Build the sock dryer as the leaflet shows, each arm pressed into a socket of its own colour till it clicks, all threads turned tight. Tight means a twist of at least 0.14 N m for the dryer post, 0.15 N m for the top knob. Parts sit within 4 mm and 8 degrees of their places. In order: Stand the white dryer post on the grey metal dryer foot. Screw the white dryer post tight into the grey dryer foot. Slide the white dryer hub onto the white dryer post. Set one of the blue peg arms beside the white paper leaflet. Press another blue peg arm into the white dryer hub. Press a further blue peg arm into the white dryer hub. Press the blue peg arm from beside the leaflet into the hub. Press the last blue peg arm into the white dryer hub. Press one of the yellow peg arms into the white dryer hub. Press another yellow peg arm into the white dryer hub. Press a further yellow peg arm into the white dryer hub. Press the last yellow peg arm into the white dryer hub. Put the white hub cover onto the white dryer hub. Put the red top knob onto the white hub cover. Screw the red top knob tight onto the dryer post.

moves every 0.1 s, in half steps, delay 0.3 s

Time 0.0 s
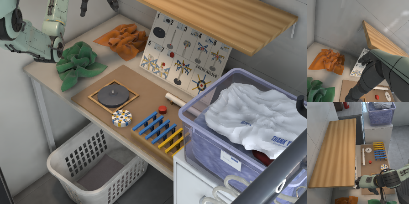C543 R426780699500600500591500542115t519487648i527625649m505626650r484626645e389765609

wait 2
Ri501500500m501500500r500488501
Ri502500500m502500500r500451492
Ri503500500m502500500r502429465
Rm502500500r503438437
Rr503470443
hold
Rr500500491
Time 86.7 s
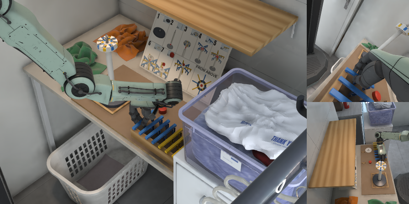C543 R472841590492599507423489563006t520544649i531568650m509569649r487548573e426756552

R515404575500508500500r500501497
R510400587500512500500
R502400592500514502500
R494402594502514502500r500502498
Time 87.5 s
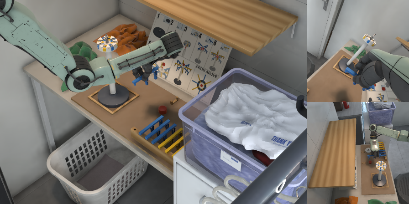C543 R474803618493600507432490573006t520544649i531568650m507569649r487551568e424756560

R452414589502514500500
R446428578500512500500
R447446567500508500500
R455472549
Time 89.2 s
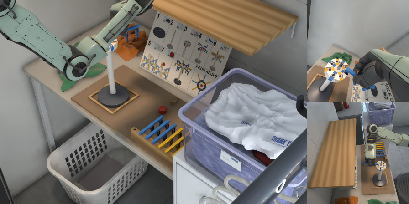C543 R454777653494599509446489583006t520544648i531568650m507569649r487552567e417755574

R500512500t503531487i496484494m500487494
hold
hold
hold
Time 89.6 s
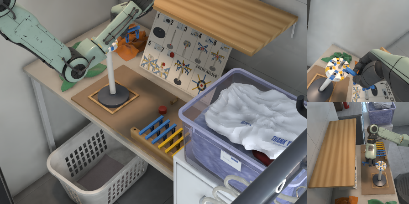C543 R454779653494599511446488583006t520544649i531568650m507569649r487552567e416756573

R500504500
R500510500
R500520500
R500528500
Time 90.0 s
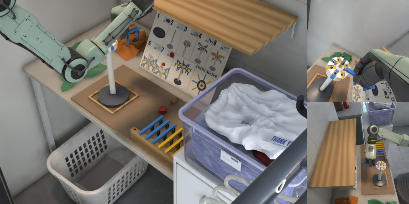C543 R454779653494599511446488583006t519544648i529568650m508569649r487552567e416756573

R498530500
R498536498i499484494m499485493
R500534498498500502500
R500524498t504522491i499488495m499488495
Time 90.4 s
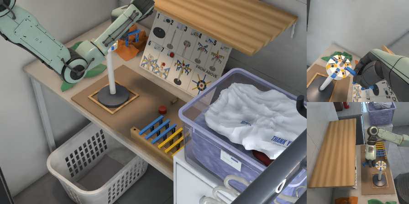C543 R454782653494599511446488583006t519544648i529568650m508569650r487552567e416756572

R500502498t501507498i498496499m500496499
R500484498t500499500i498500500m500499500
R500486500t500499500i499500500m500501500
R500494500t500499500i499500499
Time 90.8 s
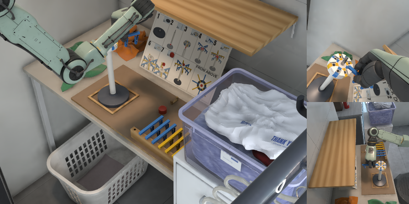C543 R454784653494599511446487583005t518545648i531569650m508570650r487552567e415757572

Ri499501500m500501500
Rt500498500i499503500m500503500
Rt501495500i500506500m500505500r500498504
Ri501504499r500498506
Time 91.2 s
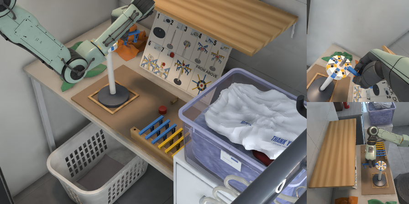C543 R454782653493599510446488583010t518542648i530570650m508572650r487552567e416756572

Rm500501500r500499506
Ri501500500r500499507
Rt501500500r500499506
Rr500498505
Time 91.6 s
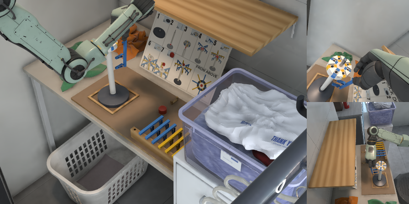C543 R454782653493599510446488583018t518538648i529575650m508576650r487550570e416756572

Rr500499503
hold
Rr500500501
hold
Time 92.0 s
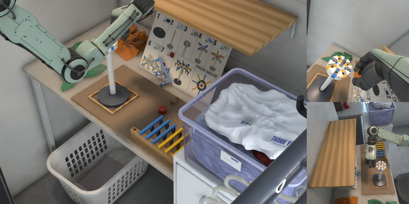C543 R454782653493599510446488583019t519537648i530575650m508576650r487549578e416756572

hold
R500486500
R500472496
R508474478
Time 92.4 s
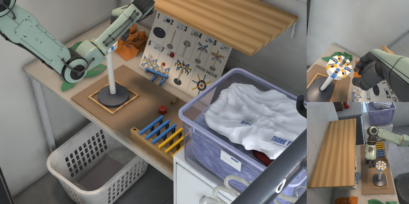C543 R454782653493599510446488583019t519537648i530575650m508575650r487549579e416756572

R515486455500502498500
R525508426502502496500
R533532402504502494500
R538548390505502492500
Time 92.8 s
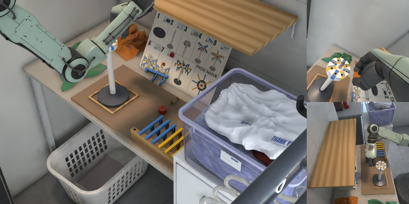C543 R455777651494599510446488583019t519537648i530575650m508575650r487549580e417756572

R538560388503500492500
R536568390501500492500
R535572394500498494500
R537578398500494496500
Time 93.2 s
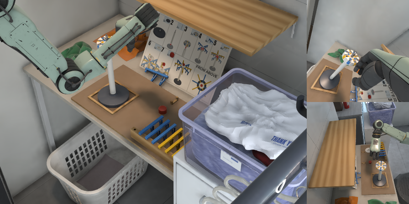C543 R462783631498599514447487584019t519537648i530575650m508575650r487549580e413760561

R535584400498490496500
R535590406494486500500
R534592416492480503500
R528586436490480505500
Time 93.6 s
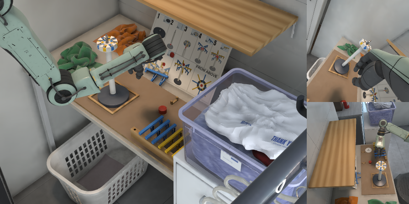C543 R470799608502599516445488582019t519537648i530575650m508575650r487549580e410763551

R521578451489480507500
R515572463491482507500
R510568475494488506500
R505558486496494502500
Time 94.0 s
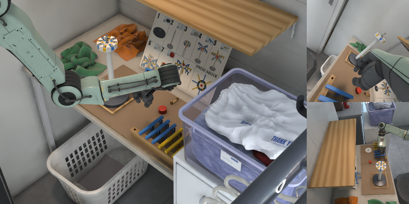C543 R476818589498599512435489575019t519537648i530575650m508575650r487549580e417761548

R502540494
R500524498
R500510500498500500500
hold
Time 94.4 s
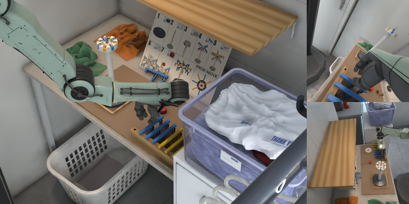C543 R478833583492599508428489569019t519537648i530575650m508575650r487549580e427756549

hold
hold
R498502502500496498500
R498508502500494498500
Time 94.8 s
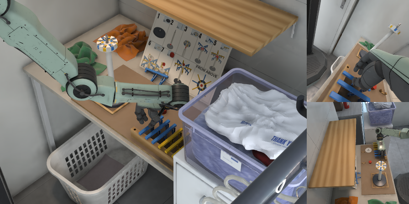C543 R479837583492599507428489569019t519537648i530575650m508575650r487549580e429755549

R498520502
R500528500500496500500i500498500m500498500
R498522500502492500500t500504501i500494500m500495500
R498510502502488500500m500495500
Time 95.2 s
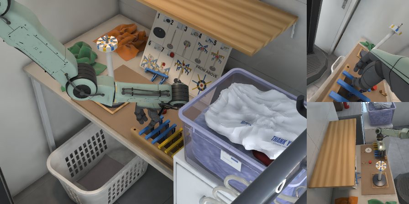C543 R478837583493599507427490567019t519537648i530575650m508575650r487549580e429755549

R498506504500490500500i500494500m500495500
R498506502t500503500i500494500m500495500
R500504500500498500500t500501499i500499499m500495499
R500502500i500500499m500494499
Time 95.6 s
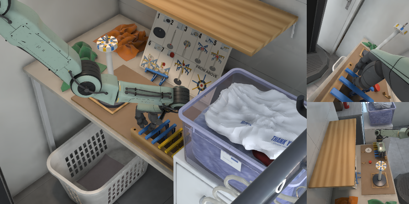C543 R478842583492599507423489563012t519540649i530571650m508571650r487549580e432753551

Rt500509498i499494499m500498499
Rt502521494i498488497m500494497r500500497
Rt503532488i497484494m499489494r500500496
R500490502t504534486i497482492m499486492
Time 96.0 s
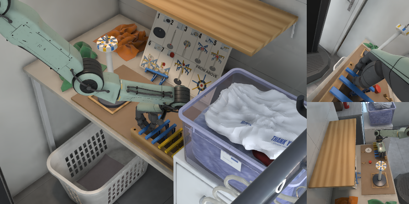C543 R478843584492599507421489561010t519539649i531569650m508566650r487549580e434752551

R500476502t504534486i497483493m499485492r500500497
R498458502500502498500r500500497
R498442506500504496500r500500497
R493434516504510496500t505534486r500501497
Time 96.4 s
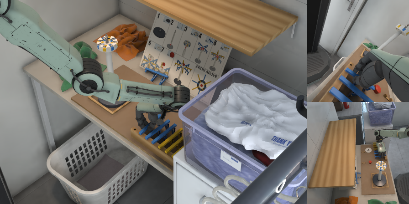C543 R478842584492599507421489561006t519542649i531566650m508567650r487549576e433752551

R488432525506514494500r500501497
R486434529506516494500
R483430539506520494500r500501497
R478426551509522493500
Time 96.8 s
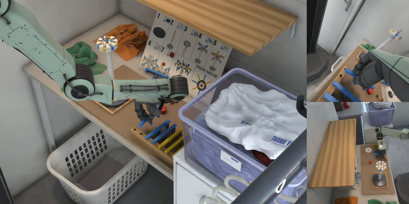C543 R477830586495600508424491564006t519541649i531566650m509567650r487549573e425757550

R476422562509522493500
R471416574506522496500t506534486r500501498
R468414584506518500500
R470416592504514502500
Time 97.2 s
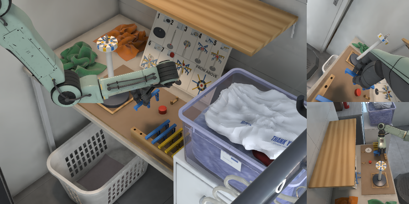C543 R474814594502599513433492574006t519541649i531566650m509567650r487550569e413762549

R467420596500508506500
R467422598497504510500
R467426602497502510500
R467432604495500510500
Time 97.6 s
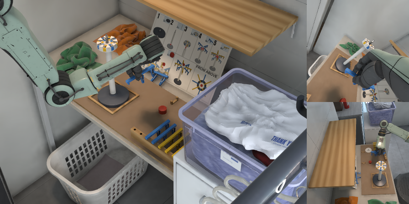C543 R467796612506599515444491582006t519541649i531566650m509567650r487551567e408764552

R467440602495498510500
R469452594497496510500
R475468578497496508500
R482490557
